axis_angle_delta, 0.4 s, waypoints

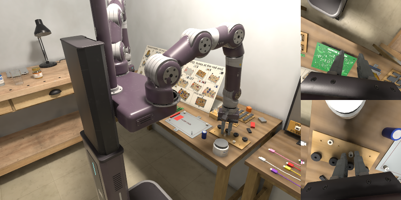R 422 -248 38, 0 0 -100, -53 85 0, 21. L 247 420 159, 0 0 -100, -30 96 0, 36. Base. Camera -352 -701 678, 50 73 -47, 81 -59 -5

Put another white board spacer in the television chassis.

right position: 0.0 -0.1 -1.2; rotation: -0.27 -0.96 0.10 0.1
left position: 0.0 0.0 0.0
base: 0.0 0.0 0.0
